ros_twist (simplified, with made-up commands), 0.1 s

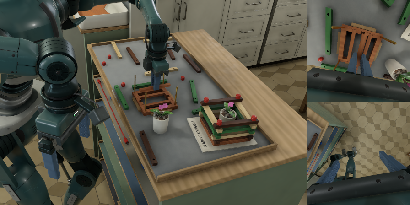R 367 -311 290, 0 0 -100, 0 -100 0, 110. L 373 253 91, 0 1 -100, 64 -76 -1, 11. Base. Camera 651 -709 781, -22 76 -61, 95 31 5

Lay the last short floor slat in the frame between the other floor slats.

right_twist: {linear: {x: 0.000, y: 0.000, z: 0.000}, angular: {x: 0.00, y: 0.00, z: 0.00}}
right_gripper: {position: 0.110}
left_twist: {linear: {x: -0.003, y: -0.002, z: -0.117}, angular: {x: 0.00, y: 0.00, z: 0.00}}
left_gripper: {position: 0.000}
cmd_vel: {linear: {x: 0.000, y: 0.000}, angular: {z: 0.00}}
